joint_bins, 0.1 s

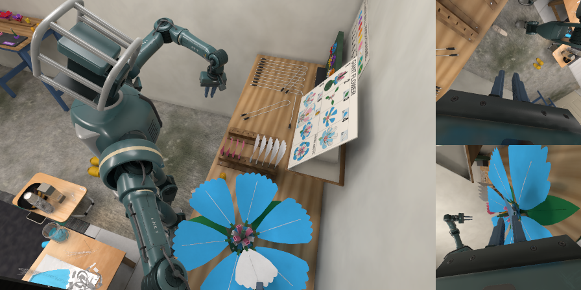R joints 57 89 -100 41 -2 97 -50, 302 -616 1020, 45 76 -48, -4 -52 -86, 17. L joints 103 38 -101 102 -74 99 -37, 412 182 1098, -20 16 -97, -96 15 22, 17. Torso joints 489. Base. Camera 180 -656 1877, 18 56 -81, 94 -34 -3

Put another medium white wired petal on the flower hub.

130 129 130 126 124 131 129 39 128 128 128 128 128 128 128 40 128 128 128 128
